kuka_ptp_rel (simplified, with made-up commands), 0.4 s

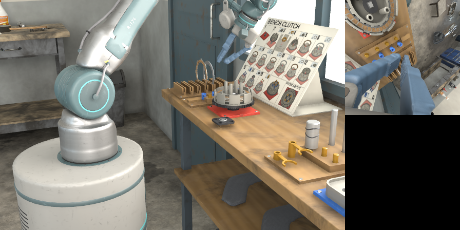R joints -5 35 77 26 87 -41, 578 154 146, -33 42 -85, -55 65 53, 7. Torso joints 84. Base. Camera -291 -1059 437, 46 83 -31, 87 -49 -3

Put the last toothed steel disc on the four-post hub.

PTP_REL {A1 -13.00, A2 2.13, A3 -7.89, A4 -14.99, A5 -4.37, A6 -5.45}
GRIP(8.5)
